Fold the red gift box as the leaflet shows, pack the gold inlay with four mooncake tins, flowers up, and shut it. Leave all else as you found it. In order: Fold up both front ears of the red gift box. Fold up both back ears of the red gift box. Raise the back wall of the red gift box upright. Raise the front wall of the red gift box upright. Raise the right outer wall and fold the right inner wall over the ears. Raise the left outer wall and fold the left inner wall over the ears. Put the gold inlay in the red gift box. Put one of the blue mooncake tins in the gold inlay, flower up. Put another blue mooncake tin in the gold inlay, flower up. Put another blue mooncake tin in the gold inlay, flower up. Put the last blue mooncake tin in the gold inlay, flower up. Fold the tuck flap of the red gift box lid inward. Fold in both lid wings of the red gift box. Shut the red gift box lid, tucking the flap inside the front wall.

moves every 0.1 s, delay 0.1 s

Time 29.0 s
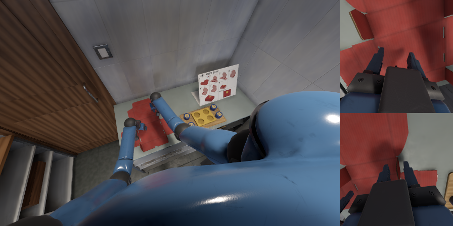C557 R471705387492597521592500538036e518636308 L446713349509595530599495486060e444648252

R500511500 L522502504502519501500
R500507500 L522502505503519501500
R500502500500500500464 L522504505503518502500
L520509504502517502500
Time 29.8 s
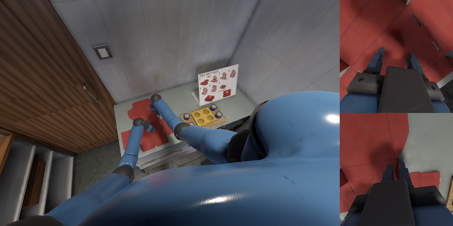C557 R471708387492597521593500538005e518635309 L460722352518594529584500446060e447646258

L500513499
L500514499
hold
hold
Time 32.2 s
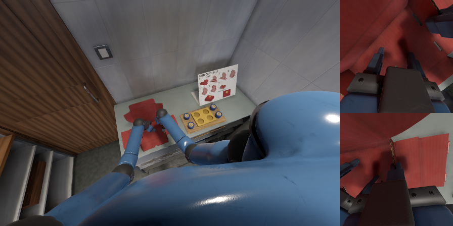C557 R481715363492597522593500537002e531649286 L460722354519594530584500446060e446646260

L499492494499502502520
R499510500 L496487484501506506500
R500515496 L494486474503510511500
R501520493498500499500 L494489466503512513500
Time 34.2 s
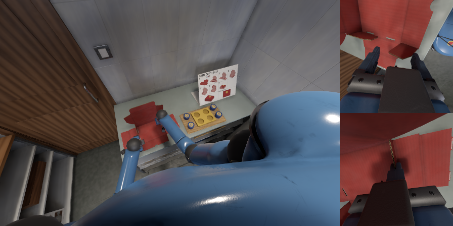C557 R481717363491597524593500537002e531649285 L443705318487594533535535413081e445652220

L492492519496500499500
L492494521496500498500
L492497522496500498500
L492500523496500499500
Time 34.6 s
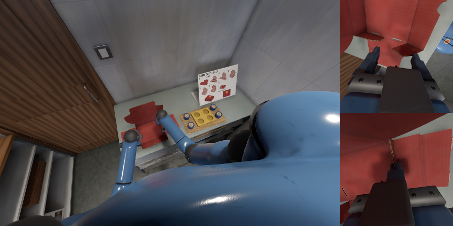C557 R480717363491597524593500536002e531649285 L440702325490596526536528411081e445653231

L491503522497500499461
L491507521497499499500
L492511520497499499500
L493514519496500499500
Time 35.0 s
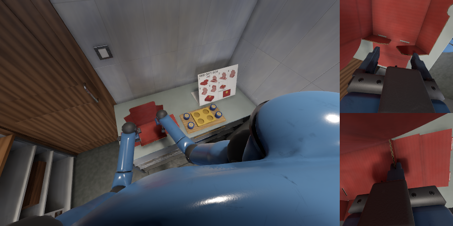C557 R480717363490597524593500536002e531649286 L437702333492597521537522410075e444651242

L493515518497500499500
L493514517496500498500
L494514515495500498500
L496514511496500499500
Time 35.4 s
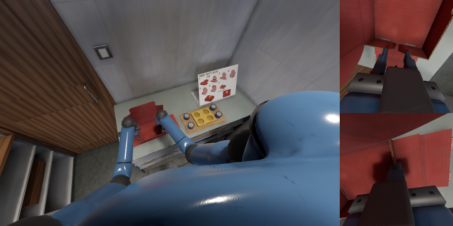C557 R481717363490597524593500536002e531649285 L434708338494599514537515408042e443649251

L497514508497500499500
L498517506
L498520506
L498520505
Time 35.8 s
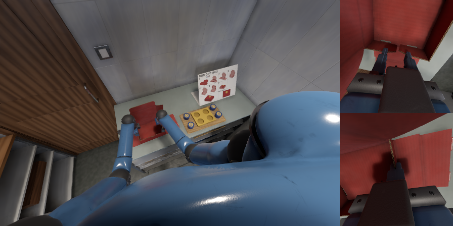C557 R480717365490597524593500536002e530649287 L433710340496599509537510408044e442648257

L498520505
L497520505502499501500
hold
R502520494496498498518
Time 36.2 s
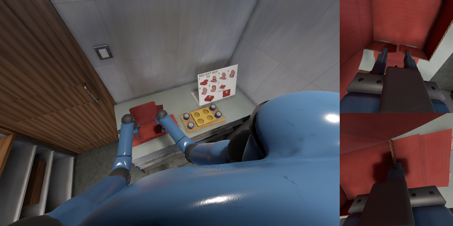C557 R480717364490596524593500536002e530649287 L433710340497600508537508408043e442648258

R501516495
R500511497
R499506498
R495494506
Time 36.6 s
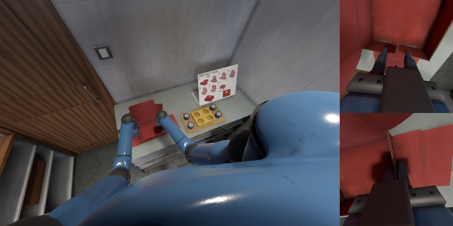C557 R480718362491597522593500537020e530649286 L434709340497600507537508407044e442648257

R496491506
R497490506
R497485505
R500480505499500500480
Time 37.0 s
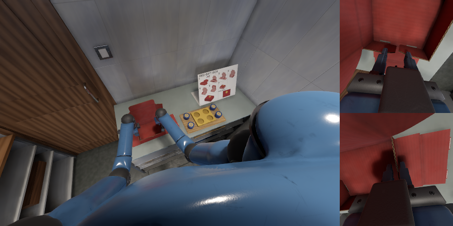C557 R480712363491597522593500538020e530649287 L434709340497600508537508408044e442648257

R511482507
R524489510
R537499513499500499500
R546507516
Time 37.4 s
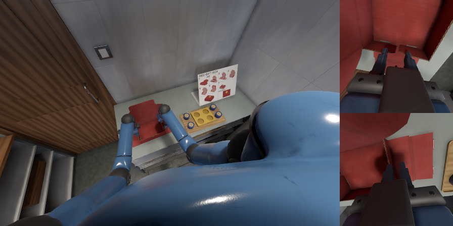C557 R490706366491597521593500538013e534650286 L434710340497600508537508408044e442648257

R550511517
R550511516499500499500
R544515514
R536520513
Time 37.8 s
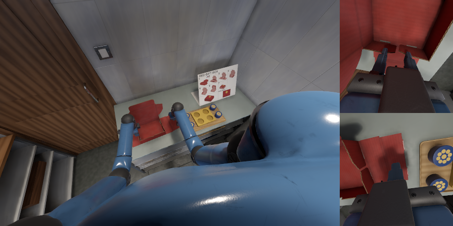C557 R512710371491598520592500538000e539651284 L433710340497600508537508408044e442648257

R520524510
R506525506
R499517504
R498508503
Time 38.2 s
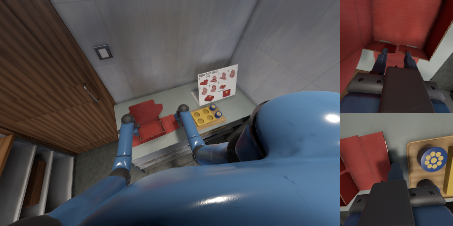C557 R518718373492598520592500538000e540651285 L434710340497600508537508408044e442648257

hold
R498503503
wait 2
R498503505
R497504506
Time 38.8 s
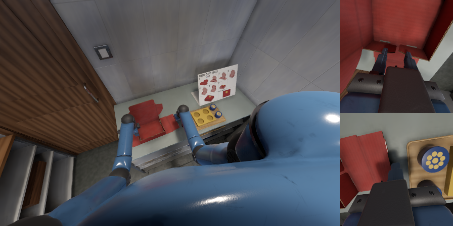C557 R517718373492598520592500538000e540651285 L434710340497600508537508408044e442648257

R497504506
R498504505
hold
hold
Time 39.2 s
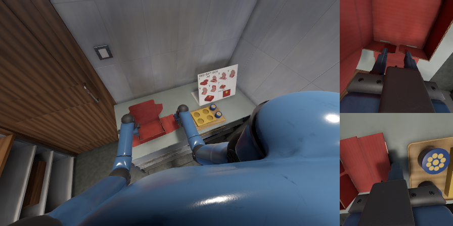C557 R517719373492598520592500538000e540650286 L434710340497600508537508408044e442648257

R499509506
R498515506499499500500
R494514503
R489508501499499501500
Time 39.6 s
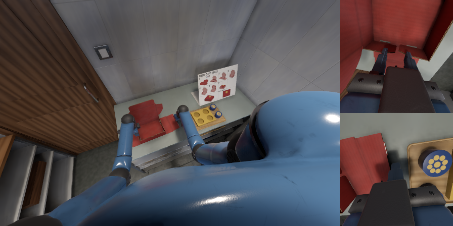C557 R517722374492598520592500539000e540650287 L434710340497600508537508408044e442648257

R489501500496500506500
R490495500493500513500
R488493499492500517500
R485492497492500518536
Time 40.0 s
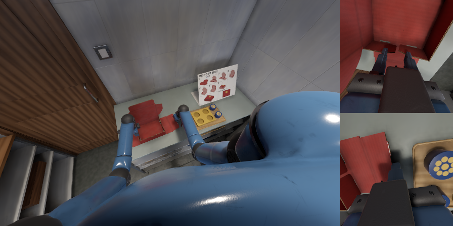C557 R514720373479597514591514539000e541650289 L433710340497600508537508408044e441648257

R483493497492500518500
R482495496492500517500
R480498495492500517500
R480497496492500517500
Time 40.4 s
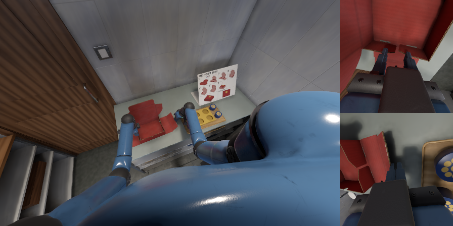C557 R508716370455589504584541536020e542649292 L433709340497600508537509407043e442648257

R478496495493500518500
R474497493494501518500
R474497494494501518500
R475498494494501517500 L498520503
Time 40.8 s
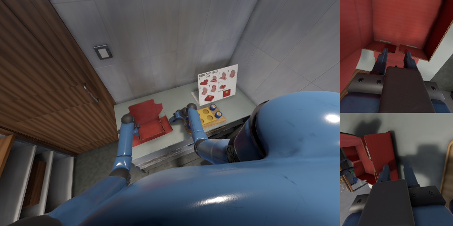C557 R500713367433574497570564530035e543648293 L433709340497600508537509408043e442648257

R477497495495502514500
R478497496497502510500
R479496497500502504500
R480495497503503498500 L498519503
